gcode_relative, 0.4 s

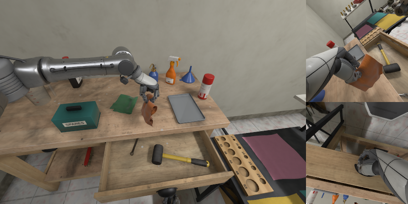R 256 -138 72, 91 -36 19, 27 17 -95, 0, tips 27 90 107, 25 100 116, 5 91 120, -14 85 114. L 593 -53 329, 0 8 -100, 0 100 8, 2, tips 17 -43 133, 25 -61 135, 7 -61 134, -11 -47 60. Base. Head -8 42. Camera 140 -11 735, 73 -10 -67, -14 -99 0

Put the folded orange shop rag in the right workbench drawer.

T2 G91 G1 X-57.1 Y25.1 Z-3.0 A-0.5 B-0.2 C-0.5 S0.0
